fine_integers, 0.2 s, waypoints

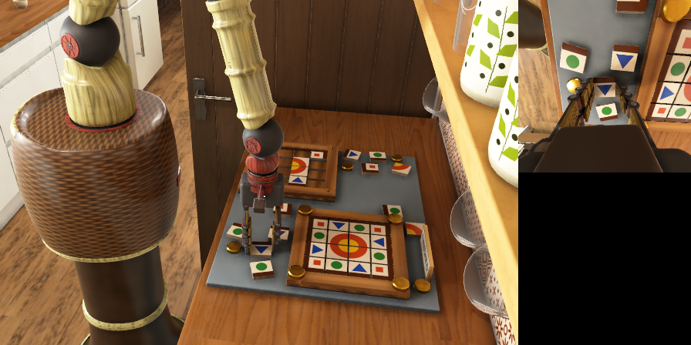R 414 -242 39, -1 0 -100, 100 -6 -1, 45. Base. Camera 385 -1160 843, 2 83 -55, 100 -2 0
41350,-24194,3861,-22886,-21486,100,4501,0,0,0

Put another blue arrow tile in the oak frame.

41366,-24290,4186,-22886,-21487,98,3689,-11,-21,0
